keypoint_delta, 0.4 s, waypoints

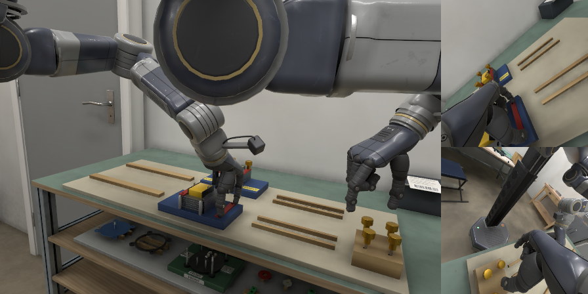R 274 199 465, 0 100 0, -98 0 -21, 46, tips 15 5 124, 15 88 125, 6 44 74, -10 40 66, -22 39 59. L 32 281 616, 0 100 0, -46 0 -89, 42, tips 15 -7 125, 15 -85 125, 7 -44 68, -9 -40 60, -21 -39 55. Base. Camera 329, 1 23 97, 100 -4 0

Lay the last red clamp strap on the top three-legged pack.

R500500500496500499505500501t500500500i500500500m500500501r500500500l501500500 L495480502503500514490500487t502477498i502522498m500500496r500500498l500499497 B500500500
